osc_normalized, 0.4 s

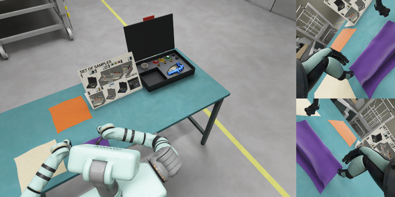R 498 -104 74, 4 0 -100, 100 8 4, 26, tips 13 21 104, 18 58 105, 4 61 105. L 515 95 74, 4 0 -100, -98 21 -4, 28, tips 13 -20 104, 18 -60 105, 4 -61 105. Base. Camera -223 5 1180, 57 -35 -75, -52 -85 0

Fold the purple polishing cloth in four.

[0.204, -0.012, -0.126, 0.010, 0.057, -0.001, 0.56, 0.002, 0.053, -0.009, 0.000, -0.042, -0.007, 0.000, -0.014, -0.002, 0.203, -0.036, -0.126, 0.006, 0.058, 0.000, 0.47, 0.001, -0.039, -0.006, 0.000, 0.023, -0.006, 0.000, 0.012, -0.008, 0.000, 0.000, 0.000]
